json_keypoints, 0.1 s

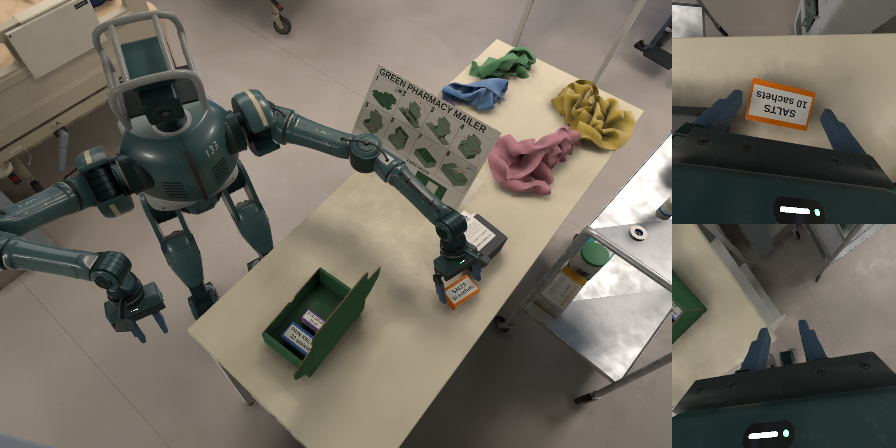R 459 -244 175, 31 -1 -95, -4 -100 -1, 40. L 681 494 43, 45 3 -89, 6 -100 0, 110. Base. Camera 993 -70 1248, -46 26 -85, 49 87 0
{"right": {"points": [421.6, -243.1, 288.7, 460.6, -213.8, 175.0, 458.1, -273.9, 174.6]}, "left": {"points": [626.8, 490.1, 150.4, 685.0, 429.3, 43.1, 676.6, 558.6, 43.6]}, "base": [0.0, 0.0, 0.000]}

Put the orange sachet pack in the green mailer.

{"right": {"points": [421.9, -243.4, 288.7, 460.9, -214.0, 175.0, 458.4, -274.2, 174.5]}, "left": {"points": [626.4, 489.1, 135.4, 684.6, 428.3, 28.1, 676.3, 557.7, 28.6]}}
